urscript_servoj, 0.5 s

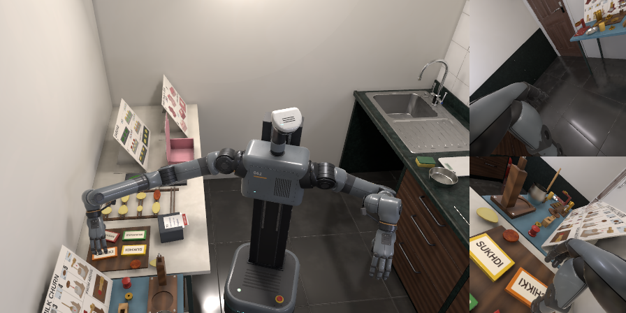R joints 12 67 18 54 88 -83 -64, 454 -693 90, 0 1 -100, 89 46 0, 71, tips 17 3 124, 27 90 125, 6 90 125, -17 90 121. L joints -18 67 45 133 76 -89 22, 420 437 290, 0 0 -100, -100 0 0, 96, tips 17 13 122, 29 -106 123, 6 -107 125, -18 -107 121. Torso joints 589. Base. Camera 1425 107 1475, -77 -17 -61, -23 97 3
servoj([0.2079, 1.1752, 0.3153, 0.9430, 1.5290, -1.4426, -1.1084]) # right
rq_move(66) # right
set_thumb([0.017, 0.003, 0.124]) # right
set_index([0.027, 0.090, 0.125]) # right
set_middle([0.006, 0.090, 0.125]) # right
set_ring([-0.017, 0.090, 0.121]) # right
servoj([-0.3219, 1.1698, 0.7935, 2.3295, 1.3327, -1.5594, 0.3806]) # left
rq_move(0) # left
set_thumb([0.017, 0.013, 0.122]) # left
set_index([0.029, -0.106, 0.123]) # left
set_middle([0.006, -0.107, 0.125]) # left
set_ring([-0.018, -0.107, 0.121]) # left
set_torso([0.589])
set_base([0.000, 0.000, 0.0000])

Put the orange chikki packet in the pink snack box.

servoj([0.2374, 1.1512, 0.2913, 0.8781, 1.5128, -1.4198, -1.1610]) # right
set_index([0.028, 0.090, 0.125]) # right
set_middle([0.006, 0.091, 0.125]) # right
set_ring([-0.016, 0.091, 0.121]) # right
